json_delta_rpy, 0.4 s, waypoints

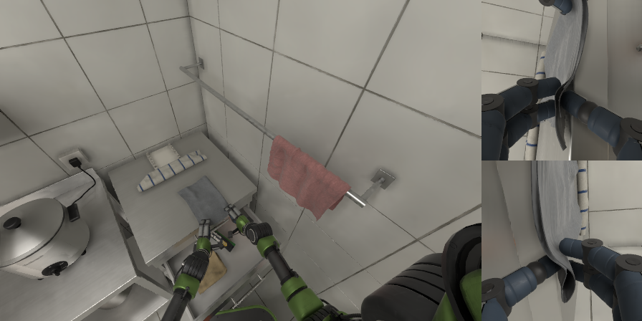R 567 -13 283, 83 53 -17, 15 9 98, 0, tips 0 -7 141, 12 7 143, -12 7 144. L 513 86 285, 98 -13 -13, -15 -9 -99, 0, tips 0 7 141, 12 -9 143, -12 -9 143. Base. Head -8 48. Camera 110 -10 1140, 66 -9 -74, -14 -99 0

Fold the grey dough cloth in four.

{"right": {"position": {"x": -1.2, "y": -1.4, "z": -3.1}, "rotation": {"roll": -0.1, "pitch": 0.3, "yaw": 0.0}, "thumb": {"thumb_x": 0.0, "thumb_y": 6.0, "thumb_z": -2.0}, "index": {"index_x": 0.0, "index_y": -5.4, "index_z": -2.0}, "middle": {"middle_x": 0.0, "middle_y": -5.9, "middle_z": -2.1}}, "left": {"position": {"x": -2.2, "y": -0.6, "z": -4.9}, "rotation": {"roll": 0.1, "pitch": 0.3, "yaw": 0.0}, "thumb": {"thumb_x": 0.0, "thumb_y": -0.2, "thumb_z": 1.9}, "index": {"index_x": 0.0, "index_y": 1.2, "index_z": 0.8}, "middle": {"middle_x": 0.0, "middle_y": 1.9, "middle_z": 0.9}}, "base": {"forward": -0.4, "left": -0.2, "turn_left": 0.0}, "head": {"pan": -0.1, "tilt": 0.0}}
